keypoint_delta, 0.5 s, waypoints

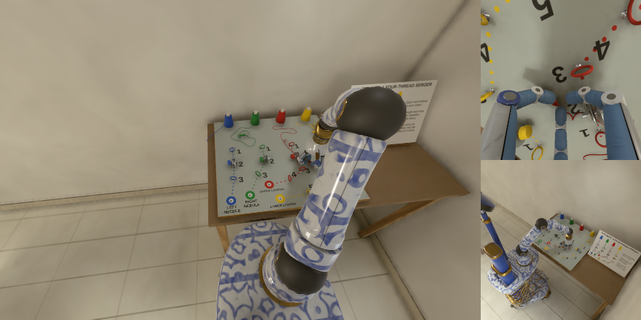R 315 633 491, 0 100 1, -71 -1 71, 18, tips 0 -17 133, 15 9 133, -15 9 133. Base. Head -7 51. Camera 1430, 0 78 62, 100 0 0

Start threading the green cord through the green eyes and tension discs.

R497512488496499494505499502t500500500i500500500m500500500 B500500500
